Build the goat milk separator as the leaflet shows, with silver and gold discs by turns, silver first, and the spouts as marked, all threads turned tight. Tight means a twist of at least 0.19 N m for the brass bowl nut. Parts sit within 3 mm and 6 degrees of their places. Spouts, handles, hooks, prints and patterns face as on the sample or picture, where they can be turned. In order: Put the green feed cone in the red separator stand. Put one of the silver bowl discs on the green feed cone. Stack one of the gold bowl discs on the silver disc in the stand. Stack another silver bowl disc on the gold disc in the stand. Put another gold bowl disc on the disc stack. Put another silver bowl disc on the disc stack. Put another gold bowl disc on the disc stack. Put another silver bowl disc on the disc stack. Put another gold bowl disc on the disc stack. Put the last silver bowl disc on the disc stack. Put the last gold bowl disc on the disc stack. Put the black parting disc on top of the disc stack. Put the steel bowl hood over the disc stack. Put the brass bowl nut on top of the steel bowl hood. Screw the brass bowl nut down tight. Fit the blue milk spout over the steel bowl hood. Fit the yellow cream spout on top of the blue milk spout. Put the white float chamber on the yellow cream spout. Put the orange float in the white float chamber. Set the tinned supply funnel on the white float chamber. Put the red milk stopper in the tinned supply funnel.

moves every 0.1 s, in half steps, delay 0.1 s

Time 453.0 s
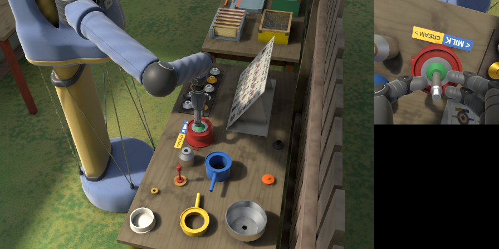C545 R503850602500600500509500600046t500465666i515534668m485534668e470713513

Rt500445511i500555511m500556511
Ri500539501
Rt500479497i500519497m500519497
hold
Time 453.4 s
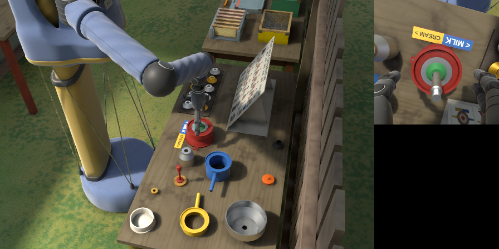C545 R503850602500600500509500600152t500413678i515587679m485587679e470713513

Rt500497499
R497494503t500504500i500496500m500496500
R496484505500498500500t500512500i500488500m500488500e499488498
R491474510500494500500m500488500
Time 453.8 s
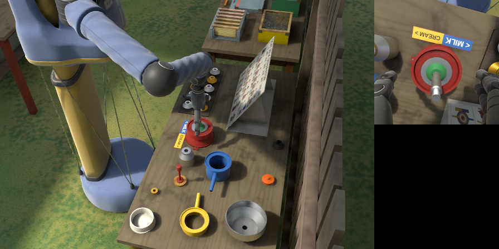C545 R503849602500600500509500600152t500411677i515587678m485588678e470713513

R480472526500490500500t500510499i500490499m500489499
R469478539500486500500t500508499i500490499m500489499
R459490553500480500500t500507500i500489500m500489500
R454504560500478500500t500506500i500488500m500488500
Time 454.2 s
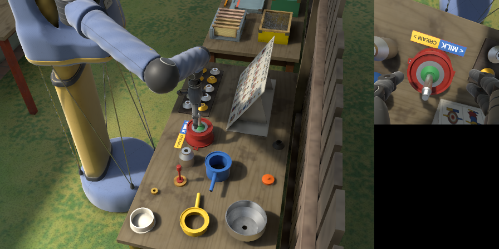C545 R497845609500600500498500600122t500425677i515570678m485570678e473711516

R453514566500478500500t500506500i500487500m500487500e540518542
R457518567500478500500t500507500i500488500m500488500
R463518569500478500500t500508500i500488500m500488500
R468520572500476500500t500509500i500495500m500495500
